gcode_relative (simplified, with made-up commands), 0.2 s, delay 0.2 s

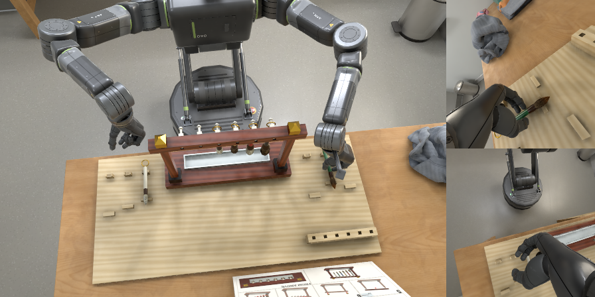R 547 -325 171, 38 -53 -75, -50 57 -66, 23, tips 15 28 124, 24 66 125, 6 66 125, -10 40 66, -21 39 60. L 645 325 37, 0 -24 -97, 2 -97 24, 16, tips 15 -33 124, 23 -64 125, 5 -64 125, -10 -40 66, -21 -39 59. Base. Camera 1009 -52 1090, -41 3 -91, 11 99 -2

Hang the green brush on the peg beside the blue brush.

T1 G91 G1 X0.0 Y0.0 Z0.0 A0.0 B0.0 C0.0 S23.5
T2 G91 G1 X0.0 Y0.0 Z0.0 A0.0 B0.0 C0.0 S0.0
T2 M100 (thumb) -0.3 -4.5 -2.1
T2 M100 (index) -0.2 2.0 -0.5
T2 M100 (middle) -0.2 1.9 -2.1
